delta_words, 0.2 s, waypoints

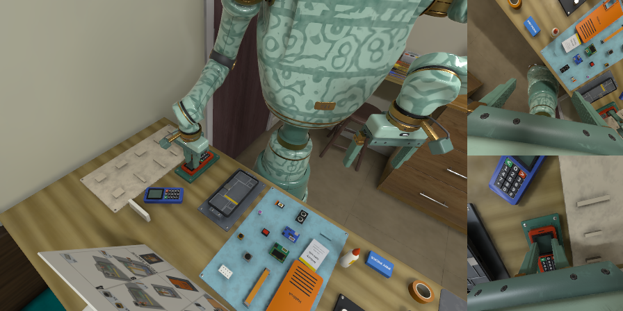R -97 620 549, -1 100 0, -80 0 61, 26. L 354 397 378, 0 100 0, -100 0 -3, 110. Base. Camera 1483, 5 72 69, 100 -7 0

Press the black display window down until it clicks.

R right 1 down 5 away 1 tipaway 0 L left 2 near 1 tipaway 0 B500500500
